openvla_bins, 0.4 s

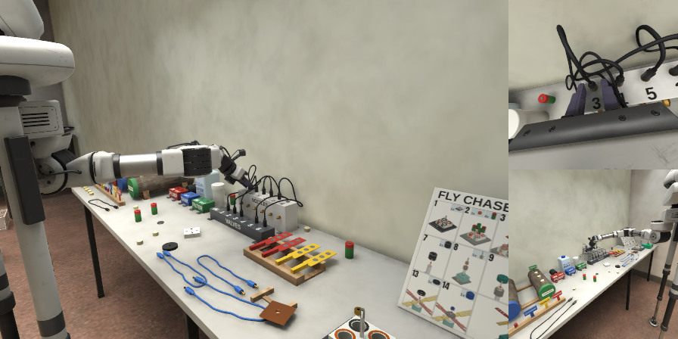R -26 69 1411, 58 57 58, 62 15 -77, 28. Base. Camera 504, -4 -97 -22

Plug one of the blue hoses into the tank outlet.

105 107 106 123 128 131 65 128 128 128
